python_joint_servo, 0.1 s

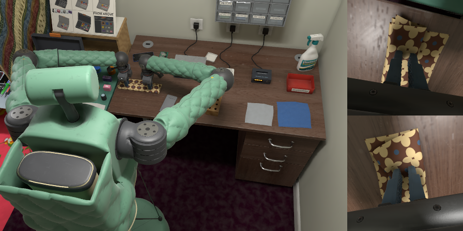R joints 75 29 -99 95 74 -74 -21, 759 -35 189, 1 0 -100, -100 0 -1, 12. L joints 76 36 -101 97 75 -73 -26, 761 115 190, 0 0 -100, 100 0 0, 12. Torso joints 699. Base. Camera -483 -491 1673, 57 15 -81, 19 -98 -5
right.servo_j([1.304, 0.502, -1.733, 1.652, 1.290, -1.300, -0.366])
right.gripper.move(0.012)
left.servo_j([1.326, 0.623, -1.759, 1.693, 1.314, -1.267, -0.446])
left.gripper.move(0.012)
torso.move(0.699)
base.move(0.000, 0.000, 0.000)

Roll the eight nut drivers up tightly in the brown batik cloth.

right.servo_j([1.304, 0.498, -1.732, 1.643, 1.291, -1.300, -0.371])
left.servo_j([1.326, 0.619, -1.760, 1.686, 1.309, -1.269, -0.439])
